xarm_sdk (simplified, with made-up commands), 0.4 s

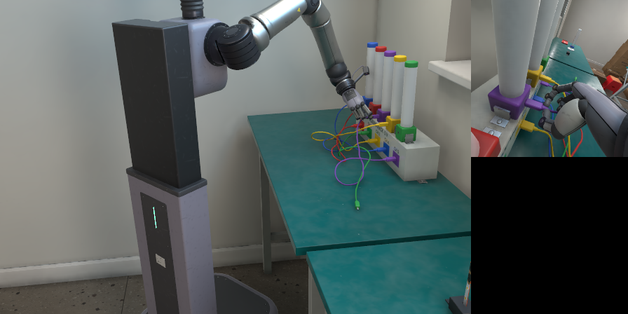R 482 -323 121, 31 -38 -87, -77 -64 1, 0, tips 14 31 91, 20 44 93, 5 38 53, -9 36 47. Base. Camera -904 -1135 653, 64 67 -38, 71 -71 -5
arm.set_servo_cartesian([482.0, -322.8, 121.1, 179.4, -29.2, -50.1])
arm.set_gripper_position(0)
arm.move_thumb(14.0, 30.6, 90.7)
arm.move_index(20.4, 44.4, 92.6)
arm.move_middle(5.4, 38.3, 53.0)
arm.move_ring(-8.5, 36.2, 47.0)
base.move(0.0, 0.0, 0.0)

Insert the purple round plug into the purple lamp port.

arm.set_servo_cartesian([491.9, -327.4, 123.2, 180.0, -29.3, -50.0])
arm.move_thumb(15.0, 37.1, 87.9)
arm.move_index(17.6, 36.9, 88.2)
arm.move_middle(5.5, 38.3, 52.9)
arm.move_ring(-8.5, 36.2, 47.5)
base.move(-0.1, 0.1, 0.0)
